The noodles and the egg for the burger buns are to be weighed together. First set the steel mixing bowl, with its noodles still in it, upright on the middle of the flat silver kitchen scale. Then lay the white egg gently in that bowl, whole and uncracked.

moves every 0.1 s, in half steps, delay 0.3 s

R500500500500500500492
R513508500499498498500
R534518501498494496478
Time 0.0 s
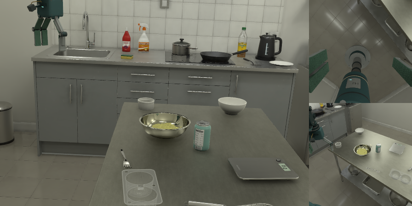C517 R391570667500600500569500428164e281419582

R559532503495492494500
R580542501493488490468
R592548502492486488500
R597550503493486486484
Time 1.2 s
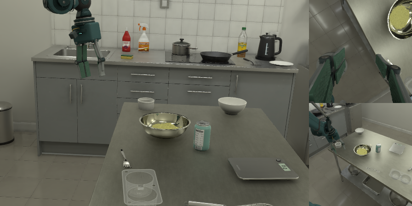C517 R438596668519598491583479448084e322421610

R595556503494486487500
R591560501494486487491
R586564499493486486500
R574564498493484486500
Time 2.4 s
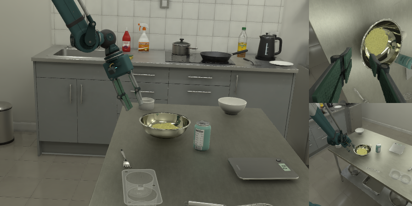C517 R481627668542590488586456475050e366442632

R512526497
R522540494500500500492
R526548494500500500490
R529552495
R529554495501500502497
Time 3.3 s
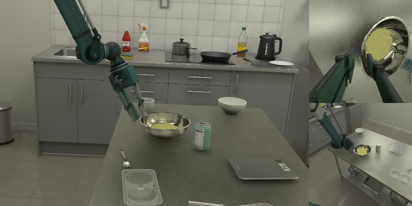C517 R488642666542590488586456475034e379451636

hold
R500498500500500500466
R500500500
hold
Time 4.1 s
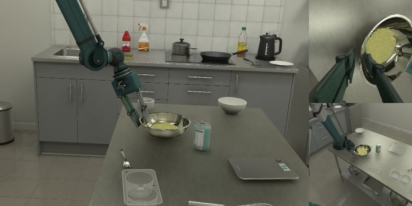C517 R491646666542590488586456474025e383455637

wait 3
R500486500
R500470500
R499452498499500498500
R500446500
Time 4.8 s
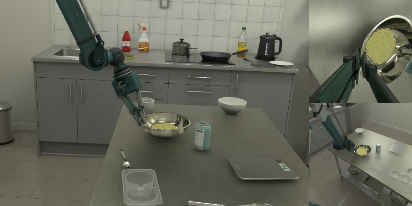C517 R491646666542590488586456475006e383455637

R498450501
R500464500
R500482500
hold
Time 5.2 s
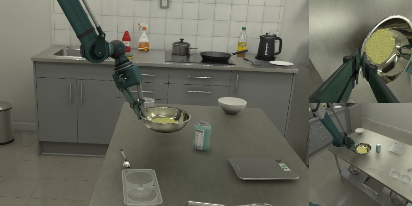C517 R491637666540591488587458474006e377450634

hold
hold
R508484489
R521466479498500496500
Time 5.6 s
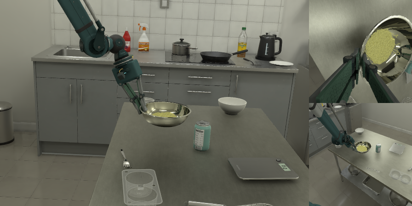C517 R491633666541590488587457475006e374447633

R531448467
R537436462500500496500
R546428452
R552426446
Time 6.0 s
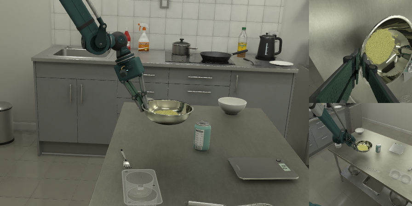C517 R494628663541590488587457475006e373445630

R559432438
R562438435
R567448432
R568456430
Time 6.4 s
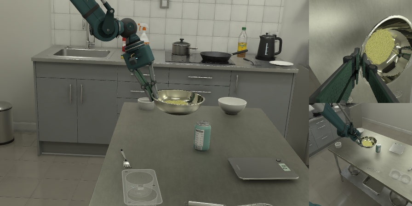C517 R505612652540591489587458475006e368440622

R573468425
R574478423
R576488423
R575496424
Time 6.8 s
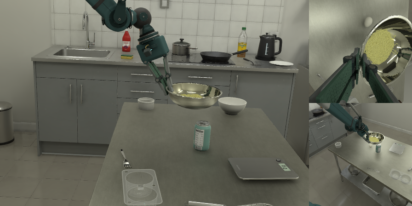C517 R520601636540591489587458475006e368439614

R576506422
R576516422
R575526424
R572534428497500493500
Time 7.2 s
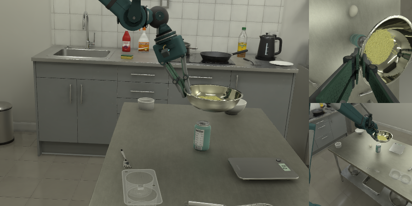C517 R536599619541591489587458475006e375442608

R568546430
R564556434
R561564438
R557570444
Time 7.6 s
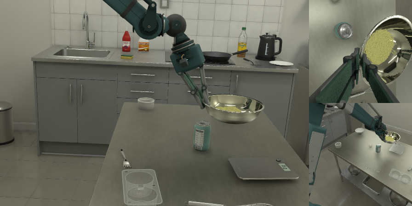C517 R553605602542590488587457475006e388451602

R553576448
R548578453
R536572463
R523564478
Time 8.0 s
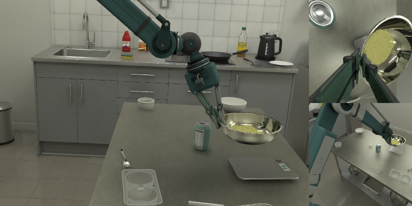C517 R566620589542590488586456475006e402463596

R510548489
R503534496
R500516500
hold
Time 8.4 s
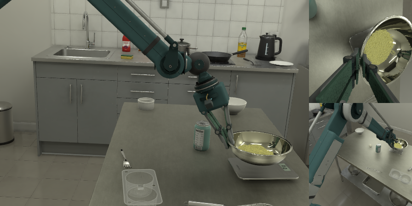C517 R573635581543590488586455475006e413476592

hold
R498498501
R500500500
R500506500
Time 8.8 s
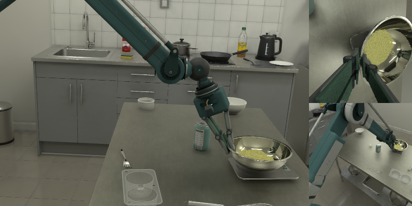C517 R574639581543590487586456475006e415479592

R500512500
R500512500
R498508501
R498506501
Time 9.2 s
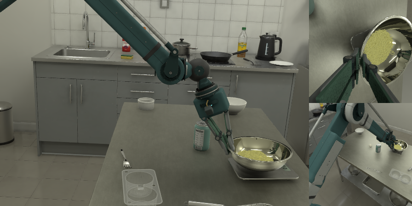C517 R574640581543590487586455475006e415479592

R500506500500500500530
hold
hold
hold
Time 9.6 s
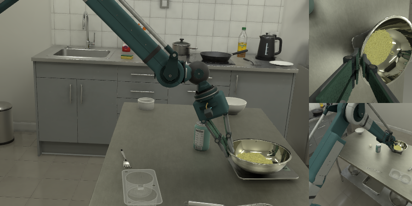C517 R573642581543590487586455475006e416480592

hold
hold
hold
hold
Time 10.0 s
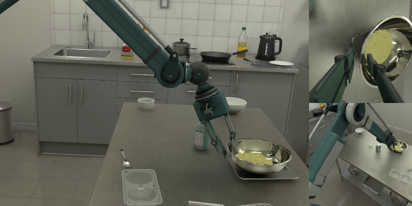C517 R574642581543590487586455475036e417481592

R490478503
R478454506
R468428516500502500500
R466416527501504502500
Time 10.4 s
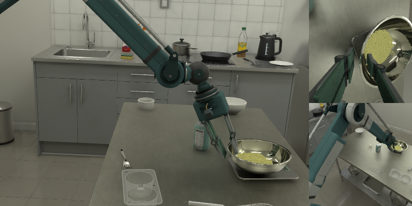C517 R573642581543590487586455475036e416481592

R474414548503508507500
R486420569508514512500
R494432585509518514500
R490440591509518514513
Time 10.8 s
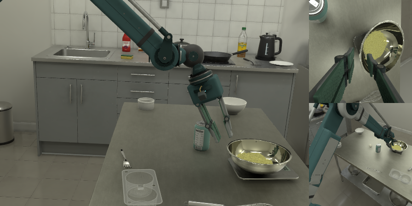C517 R566625586541590487586457473036e408469594

R490456600509518514500
R491470606509518514527
R490488609510520515500
R490504609510520515536
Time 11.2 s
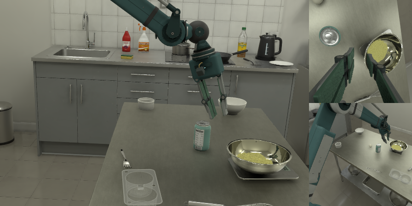C517 R564611604530595489585468459036e402464601

R491526606510520515500
R491544602512520516500
R492560595511518515500
R492568586511516515500
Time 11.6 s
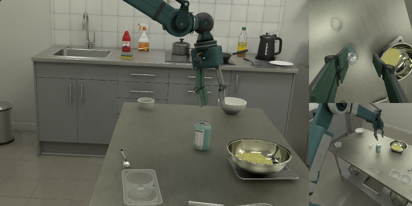C517 R562609628518598491581480444072e405468610

R492574577511514513500
R494574563508514512500
R496558546506510508500
R499540529505506506500
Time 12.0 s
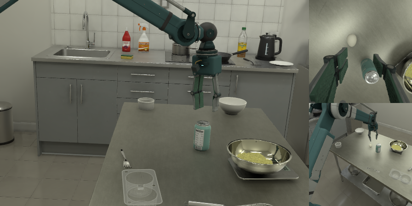C517 R560622648506600496573493432072e413479619

R498518510
hold
R500498500
R500498500
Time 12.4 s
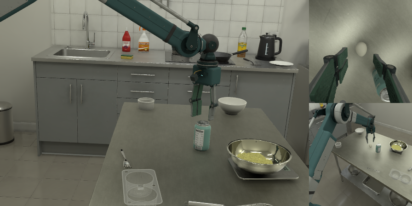C517 R559634657500600499569499427072e419490624

R500504500502500499495
R502522499502498499500
R504544498500496500488
R506564499501494502500
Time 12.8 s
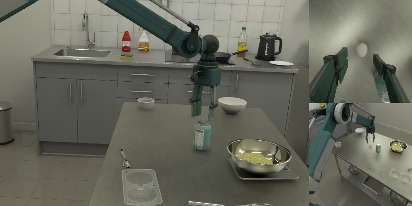C517 R559634657500600499569500427072e419490624

R504570498503492501495
R504560500502494499500
R502540499500496500500
R502520499
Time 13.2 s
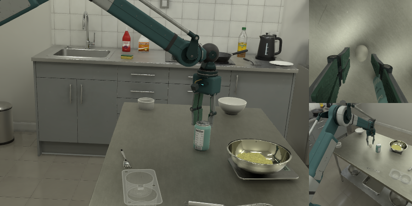C517 R560645657500600500571500430057e422495624

hold
hold
R500500500500500500482
hold
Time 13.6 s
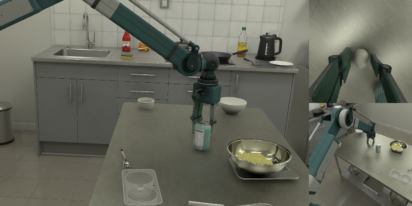C517 R560653657500600501573501432057e425501624

hold
hold
hold
hold
hold
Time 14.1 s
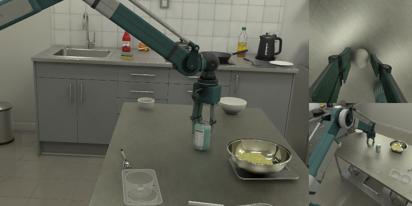C517 R560652657500600501573501432056e425501624

R500500500500500500497
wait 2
R500482500
R500462500
R498440501
R500432500
R500440500
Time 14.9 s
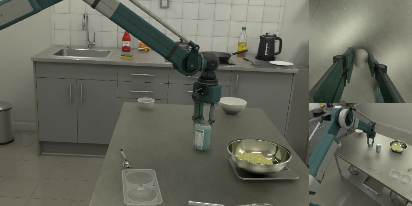C517 R560651657500600501573501432041e425500624

R500460500
R500480500
hold
hold
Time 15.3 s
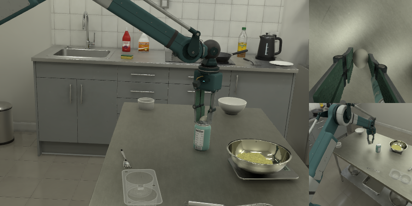C517 R560638657500600501573501432041e421493623

hold
R508482485
R517466465
R522450445
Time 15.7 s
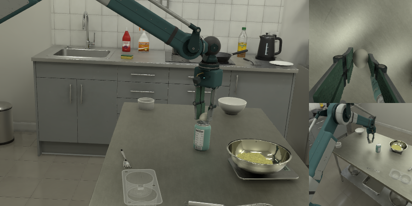C517 R560635657500600501573501432041e420492623

R532442432
R537442420
R539448415
R542458411
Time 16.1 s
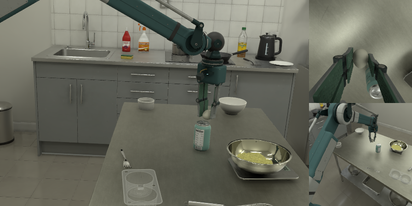C517 R564628650500600501573501432041e420490620

R544466406
R545480405
R545490401
R546504402
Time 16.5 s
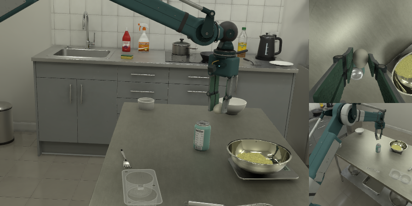C517 R572616631499600501573502432041e422491610

R545514401
R545526403
R544538408
R544550410
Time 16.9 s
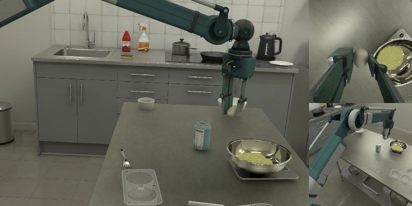C517 R582614610499600501573502432041e427499601

R542558416
R536566423
R532572433
R522566454
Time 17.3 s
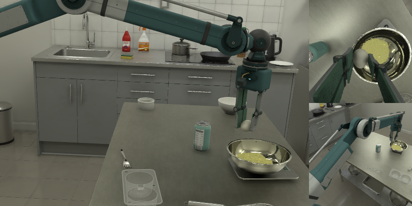C517 R592621589499600502573502432041e434515591

R511556477
R504538494
R501528497
R500518500
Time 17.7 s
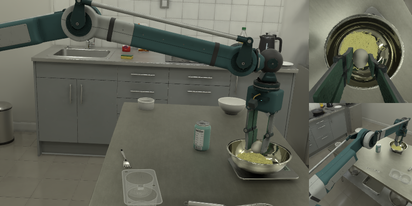C517 R598636575499600502573502432041e440535584

R500512500
R500508500
R500504500500500500517
hold
